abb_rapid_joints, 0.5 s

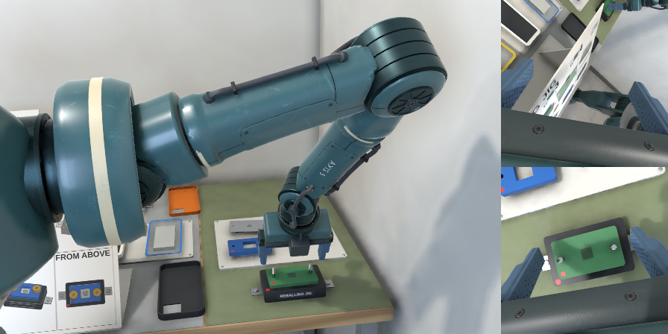R joints 28 111 -75 123 -140 19 63, 313 -493 922, 51 -6 -86, -12 -99 0, 99. L joints 73 33 -45 102 -72 87 5, 426 35 1212, -10 -73 -68, -87 -26 41, 110. Torso joints 464. Base. Camera -497 -271 1435, 91 -17 -37, -20 -98 -4
T_ROB_R: MoveAbsJ [28.0,111.0,-74.7,122.8,-140.3,19.1,62.8], vmax, fine, tool0;
T_ROB_R: g_MoveTo 99.3;
T_ROB_L: MoveAbsJ [73.2,32.9,-45.0,101.8,-72.0,87.1,4.7], vmax, fine, tool0;
T_ROB_L: g_MoveTo 110.0;
Set_torso [463.6];
Set_base [0.0,0.0,0.0];

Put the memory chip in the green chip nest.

T_ROB_R: MoveAbsJ [37.0,94.1,-66.3,114.0,-133.9,53.6,84.2], vmax, fine, tool0;
T_ROB_R: g_MoveTo 32.3;
